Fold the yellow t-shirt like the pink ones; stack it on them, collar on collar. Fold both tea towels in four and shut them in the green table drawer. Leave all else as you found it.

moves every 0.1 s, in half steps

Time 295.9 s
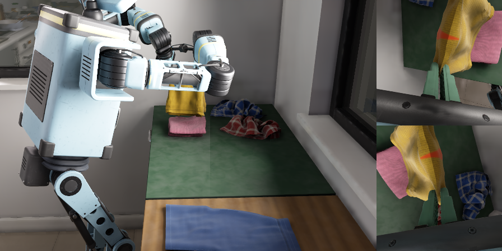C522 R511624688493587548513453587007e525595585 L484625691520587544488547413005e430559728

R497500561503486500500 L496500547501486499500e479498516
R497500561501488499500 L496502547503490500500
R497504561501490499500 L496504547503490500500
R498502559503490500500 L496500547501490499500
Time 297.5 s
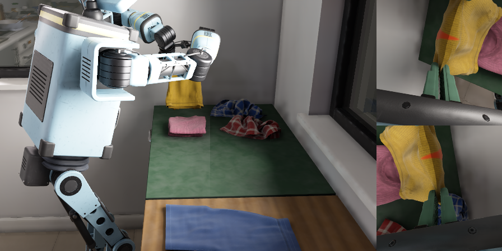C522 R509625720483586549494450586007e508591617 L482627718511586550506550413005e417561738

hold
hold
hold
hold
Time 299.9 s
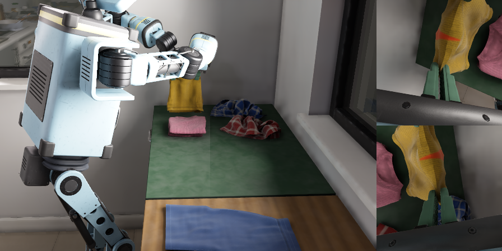C522 R509635725483587546494453588007e500591625 L483636723511587548506547412005e416565739

R504536484500500500500 L501534484
R504530479 L503530477
R504518470503500500500e538520461 L502518469
R501508462e546516450 L502508463503500500500
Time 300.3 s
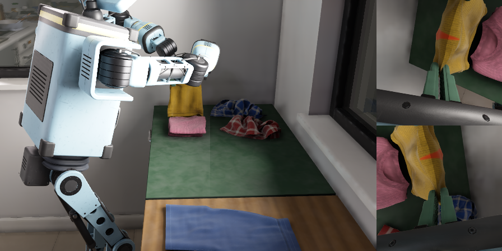C522 R510640720484587547494452587007e505596619 L483641717511587548506548412005e419569738

R502502458 L502504460
R502502458503500500500 L502504460503500500500
R504504459 L502502460503500500500
R502506460501498501500 L502504460504500501500e532496475
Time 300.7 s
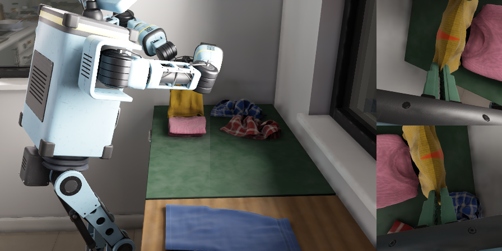C522 R511641711484586548494450587007e513600608 L484642709511586550505550413005e425569734

R502506460504498501500 L502506460504498501500
R502508460506500500500 L504508462506498500500
R501514462506500500500 L502514463506500500500
R501512465506500500500 L502514463506500500500
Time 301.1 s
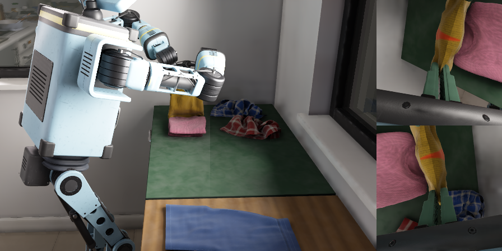C522 R511643702483584552494447584007e518604598 L484644700511584554505553416005e432570729

R502516463504500501500 L502516463504500501500
R504518465504500501500 L502516466506500500500
R502518466507498501500 L502518466506500500500
R502518469 L502518469506500500500
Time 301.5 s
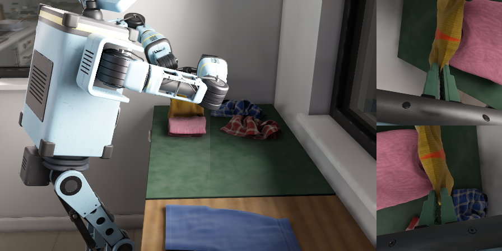C522 R512646695483582555494443582007e521608588 L485648693511582557505557418005e439573723

R501512479503500500500 L503510480
hold
hold
L499502501
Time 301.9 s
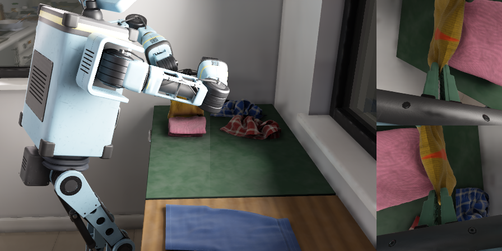C522 R512647693483581556495443582007e521610585 L485649691511581557505557418005e441574721

hold
hold
hold
R500504489503500500500 L501504487503500500500
R501508476504500501500 L501508476504500501500
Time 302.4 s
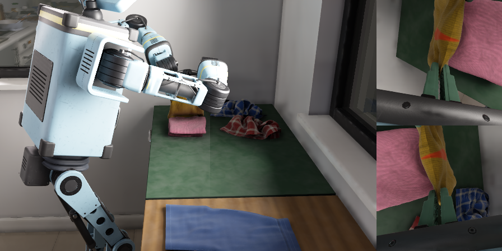C522 R512648692483581556494442581007e521610583 L485649690511581558505558418005e442575720

R504512470504500501500 L502510469506498500500e525504471
R504510470506500500500 L504510470506498500500
R502514472506500500500 L502514472506500500500
R501514473e504504465 L502516475
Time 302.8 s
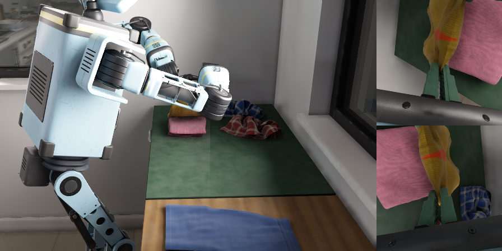C522 R512650686483578559495439579007e523613575 L485652684510579561505561421005e447577713

R500518475504498501500 L501518476506500500500
R501518476506500500500 L501518476506500500500
R501520476506500500500 L501520476506500500500
R503520477507500501500 L503520477507500501500
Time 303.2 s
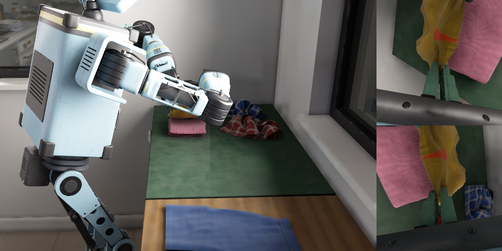C522 R512654681482576562495436577007e523615569 L486656678510576564505564423005e451580707

R503524477507500501500 L501522479507500501500
R501524482506500500500 L501524482506500500500
R501524482506500500500 L503524483506500500500
R500524483506500500500 L501526484506500500500
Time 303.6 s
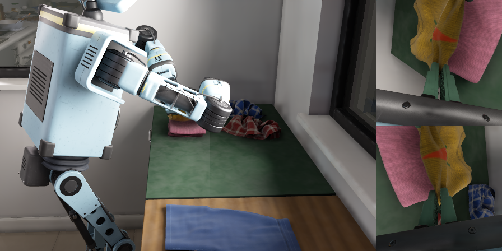C522 R513659676482573566495433574007e521619562 L486661674510573567505567426005e454585701

R501526484506500500500 L501526484506500500500
R501526484506500500500 L501526484506500500500
R501528484506500500500 L501526484506500500500
R500528486 L501528484
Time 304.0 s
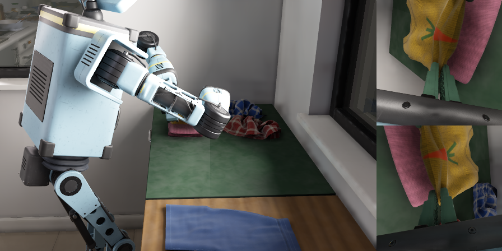C522 R513665673482570569495430571007e519622557 L486666671510570570504570429005e456590695

R500528486504500501500 L501528487503500500500
R501526487 L501526490503500500500e507516476
R501516493 L500518494503500500500
R501506499 L500506497
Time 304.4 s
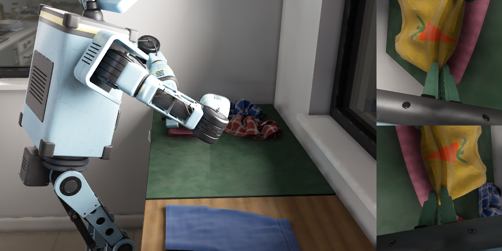C522 R513670670482569570496428569007e518624555 L486672669510569572504572431005e457593691

hold
hold
hold
hold
R499502496 L500500497
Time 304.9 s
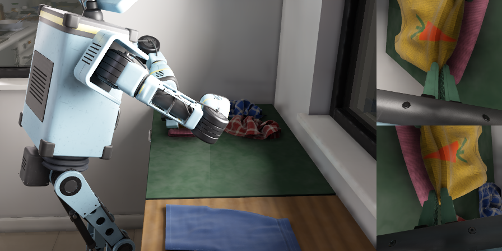C522 R513670671482569570496428570007e518624555 L486672668510569572504572431005e457593691

R500502492 L501502493
R501502490 L501504490
R500502492501500499505 L501502490500500500510
R500500494 L500500494500500500504
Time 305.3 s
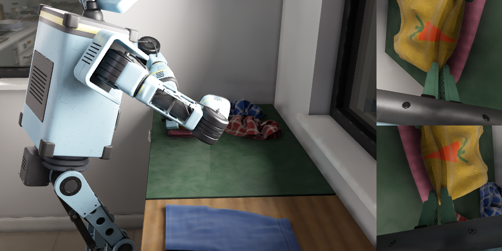C522 R513671669482569570496428569011e518624553 L486672667510569572504572431012e457594690

R500500497500500500505 L500500497500500500504
hold
R500498500
R500498500
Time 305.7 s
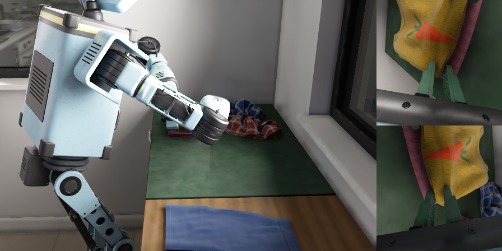C522 R513671668482569570496428569016e518624553 L486672666510569572504572431016e457594689

R500500500500500500508 L500500500500500500509
R501500499
R500498497 L501498496
R501496484497500500500 L501494482497500500500
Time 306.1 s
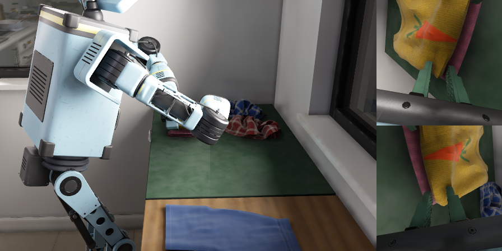C522 R513671668482569570496428569024e518624552 L487672666510569572504572431025e457594689

R501492470492500500500 L501492470492500500500
R502486463489500500500 L501488465489500500500
R502484466487500499504 L502484466487500499503
R501480470482500499500 L502478472483502497500
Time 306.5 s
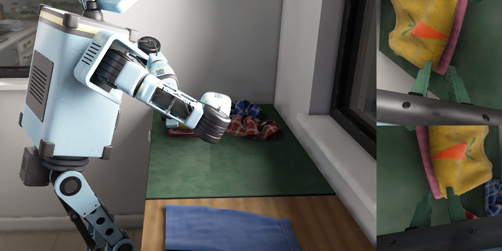C522 R514668661482574565496433574028e519620548 L487669659510574567504566425028e458594688

R502474475479502499500 L502474475479504499500
R501470479479502499500 L501472479479504499500
R500470480479502499500 L501470482479502499503
R500470480479504499500 L501470484479502499500e492476528
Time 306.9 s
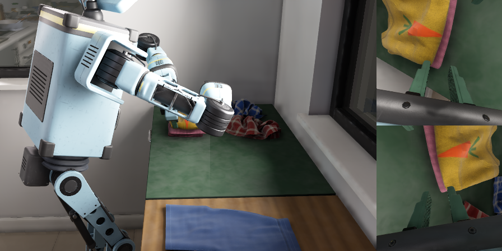C522 R514662656484583553496446584028e522615549 L487663654512583554503554416031e456590694

R501470479480504500504 L500470486479504499500
R504470479479508502500 L498470490480508500500
R507472479479510502500 L494472492482510502503
R508470480480510500500 L491470492480512500500
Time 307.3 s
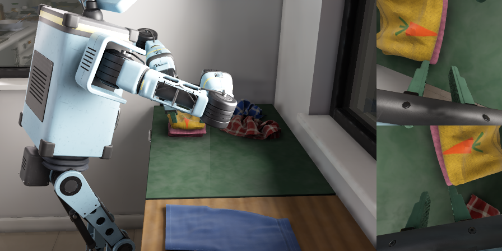C522 R515656652486590540501459591032e525609551 L487657652514590540499541409034e454586700

R512470479480512500503 L491470492480512500500
R512470479482512502500 L489472492482512502500
R514474480483510500500 L487474493483512500500
R510484487489506500500 L490484496489506500500
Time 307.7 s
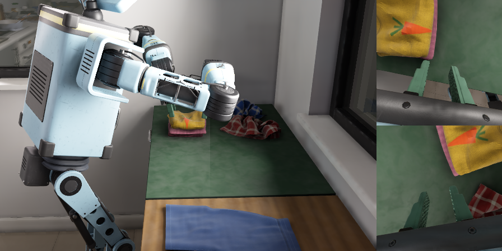C522 R518649647489595529509472596035e526604554 L484650650517595526490528404034e450584708

hold
hold
hold
hold
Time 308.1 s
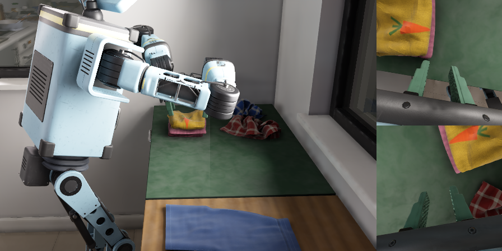C522 R518649646489596527510474596035e527603554 L484650650517596524489526404034e450583709

B500500499
L499500504 B500500497
L497500506500498500500 B500500496
L496500507 B500500494
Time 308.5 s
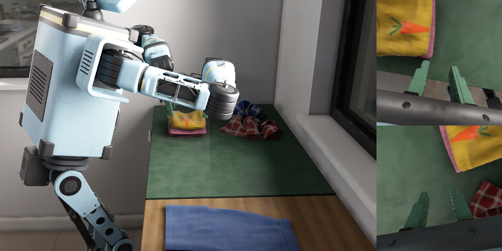C522 R518649646489596527511474596035e526603553 L484650650517596524490526404034e450583710

L494500509500498500500 B500500492
L495500511500496500500 B500500490
L493500513500494500500 B500500489
L493500513500494500500 B500500488
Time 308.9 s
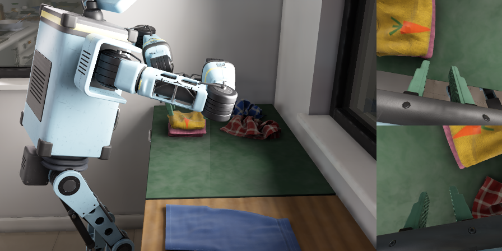C522 R519649642490596528514474595035e525603550 L484650650517596524490526404034e452584710

L493500516500494500500 B500500486
L490500519500494500500 B500500484
L488500519500494500500 B500500483
L489500520500492500500 B500500482
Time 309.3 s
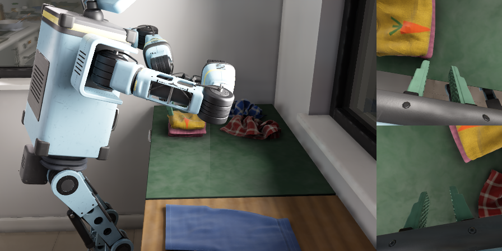C522 R521649636492596528519474595035e522603544 L484650650517596524490526404034e454584711

L490500521501492501500 B500500481
L488500521501492501500 B500500480
L486500523500492500500 B500500479
L486500526500492500500e488494521 B500500478
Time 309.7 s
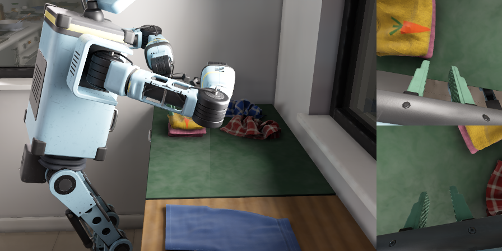C522 R522649629493596529525474593035e518603537 L484650650517596524489526404034e458584712

Re503492500 L486500526500490500500e488494521 B500500477
L486500526500490500500e488496521 B500500476
L485500527500490500500 B500500476
L485500527500490500500 B500500476
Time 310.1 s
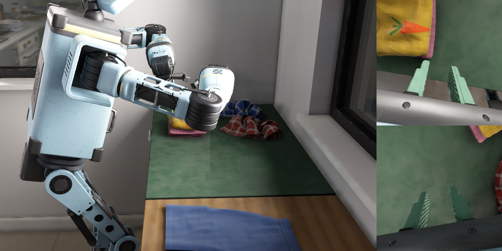C522 R524649620495596529531474591035e513602529 L484650650517596524490526404034e463583713

L485500527500490500500 B500500476
L485500527500490500500 B500500476
L485500527500490500500 B500500475
L486500526500490500500 B500500476
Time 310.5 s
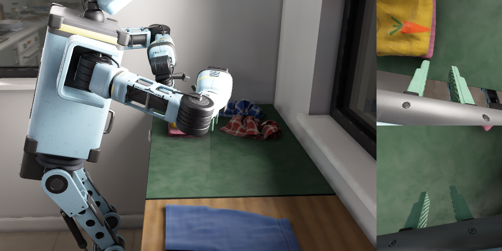C522 R524649612498596529538474589035e506602521 L484650651517596524490526404034e468583714

L486500526500490500500 B500500476
L485500524500490500500 B500500477
L485500524501492501500 B500500477
L486500526501492501500 B500500477
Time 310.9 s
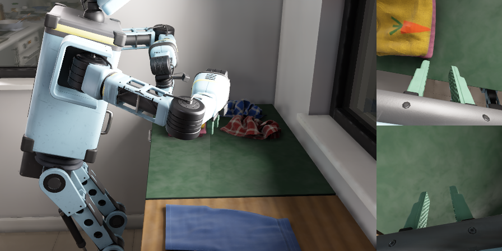C522 R524649603500596529544474586035e500603514 L484650650517596524489526404034e472584714

L488500524500492500500 B500500478
L488502521500492500500 B500500479
L488502521500492500500 B500500481
L489500520500492500500 B500500482
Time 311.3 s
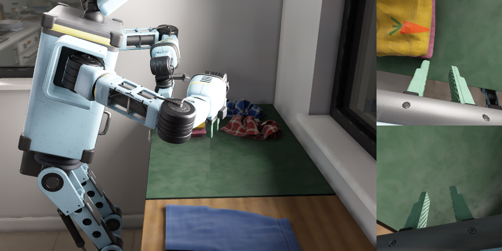C522 R523649596501596529549474583035e494603509 L484650650517596524490526404034e476584714

L490500519500492500500 B500500483
L490500519500494500500 B500500484
L490500516500494500500e492492514 B500500485
L492500514500494500500 B500500487
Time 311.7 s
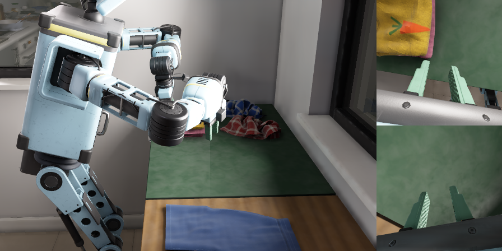C522 R523649590503596529553474581035e489602504 L484650650517596524490526404034e480584713

L495500511 B500500489
L495500511500496500500 B500500491
L494500509500496500500 B500500492
L496500507 B500500493
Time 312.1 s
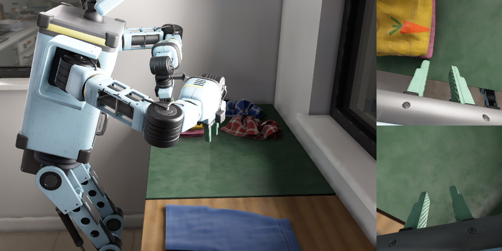C522 R522649587504596529555474579035e485602502 L484650650517596524490526404034e481583713

L497500506 B500500495
B500500497
L499500501500498500500
L500500500
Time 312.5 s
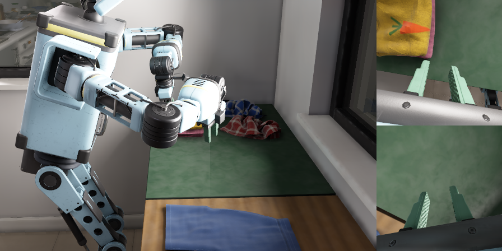C522 R522649586504596529556474579035e484602501 L484650650517596524490526404034e482583713

hold
hold
hold
R499498496496512504500 L524488527496496499503
R494498492490526507500 L550476552491494497500
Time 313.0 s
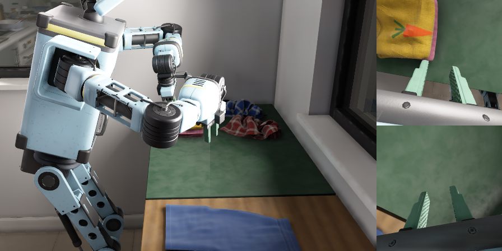C522 R522648585504596527561477576035e485602501 L487648654517596523492524403037e481583716

R494496492487530510500 L560472561490492496500
R494496492487530510500 L560474561490492496500
R494498489487532510500 L560474559490492496500
R493498487487532510500 L560474556490492496503
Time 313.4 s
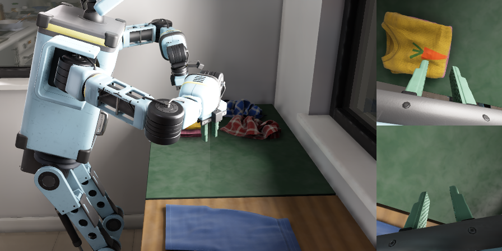C522 R520648583502598517579488561035e486601503 L501643667518597516498517401040e469579730

R493498487487532510500 L559478554490492496500e460488539
R491498489487534510500 L556482552490492496500e464490532
R491500489489534509500 L554484547490492496500e471496524
R493498487490534507500 L556486543491492494505e479498516
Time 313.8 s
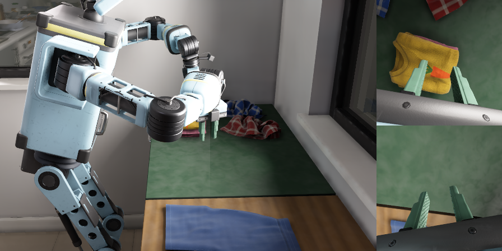C522 R519648581498600509592498539035e487600505 L513639678520597510504509401044e462578737

R493502487493534507500 L553492540494494492500
R496498490496536501500 L551490539496496490503
R493502490496536501500 L549494539498496490500
R493500490496536499500 L550492537498496490503
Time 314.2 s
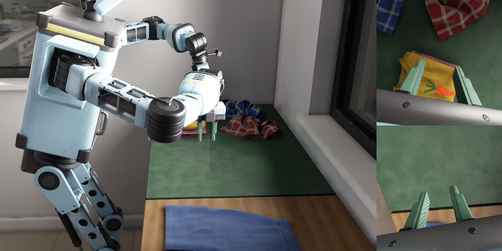C522 R517647579498600506599501513035e487600504 L524637686526596508508507401051e459578740

R494500489496536499500 L549492536498496490500
R494500489496536501500 L547492535497498489503
R491500489496536501500 L546494533497498489500
R491500489497536500500 L543496531497496492503
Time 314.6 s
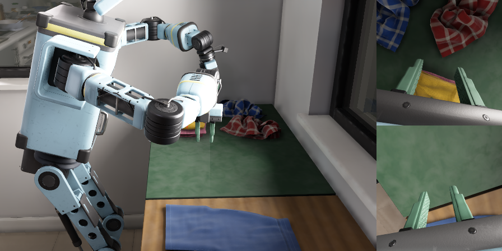C522 R516647576500600503599501486035e486601503 L534636694533594507511504401057e457579741

R493500487497536500500 L541496526497496492500e500496500
R493500487496536501500 L541494523498498490503
R494500489494536500500 L540496522498496490500
R494500489494532500500 L536498521497496492500
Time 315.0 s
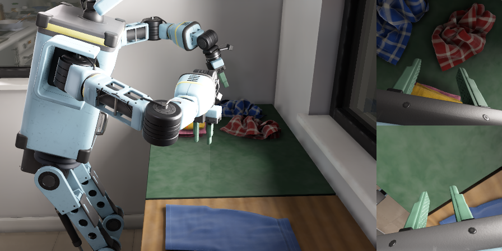C522 R514648573500600500592500460035e485601502 L543635699538592506514501401060e458579740

R496500493497520500500e500494494 L521500512497498494500
hold
hold
L500496500
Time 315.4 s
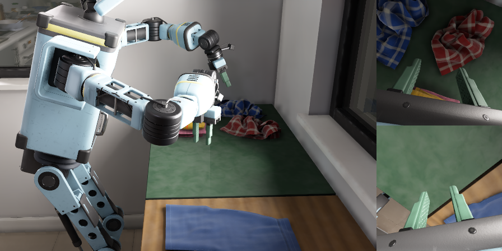C522 R514647573500600500589500455035e485600501 L545635700540591505514500401060e458580740

hold
hold
L500508494503514503497
L498516490503528506500
L500522489502534507500
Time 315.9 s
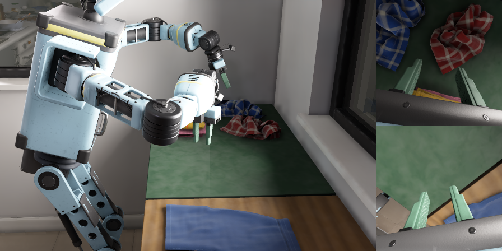C522 R514647573500600500589500455035e485600501 L544637699539592503504501400057e459580740

L500520489502534507496
L497522489504534507500e508500494
L497520489504534507500
L497520489503534508500
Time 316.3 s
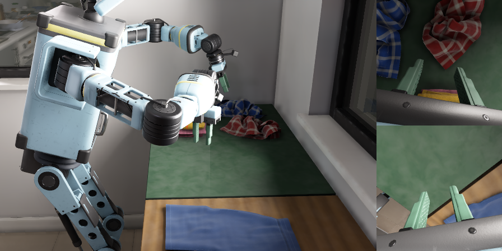C522 R514648573500600500589500455035e485600501 L544641696533594496478503402053e460581739

L497522489503534508495
L496524490503534508500
L496522490504534507500
L496524490504534507500
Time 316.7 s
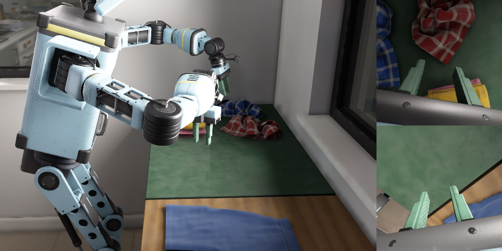C522 R514647573500600500589500455035e485600501 L543646694525596491454503411048e462583737

L496524490502534507495
L496524490502534507500
L496524490504534507500
L496526490504534507500e518502484
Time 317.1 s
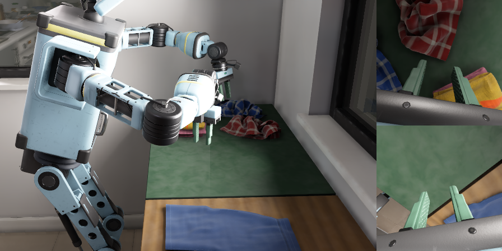C522 R514647573500600500589500455035e485600501 L542651692517598487433502426043e465586735

L496524493504532507497
L494524492506532506500
L493526493509534506500
L496526493509534506500
